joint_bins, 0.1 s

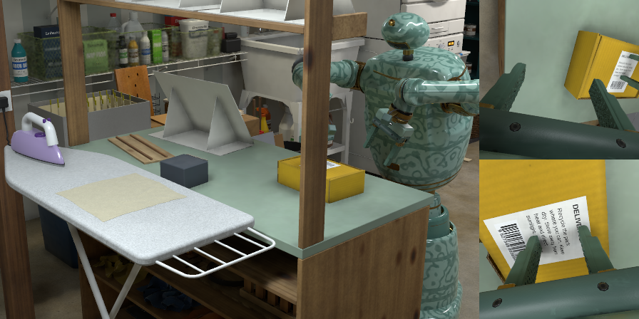R joints 117 0 -108 65 -101 96 -57, 573 23 909, 2 -1 -100, 100 0 2, 46. L joints 135 57 -115 95 -84 82 11, 563 270 1002, 17 -38 -91, 1 -92 38, 78. Torso joints 218. Base. Camera 2064 1554 1614, -58 -75 -31, -79 61 0

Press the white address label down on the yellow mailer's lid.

130 129 129 130 129 129 129 108 128 128 128 129 128 128 128 181 128 128 128 128
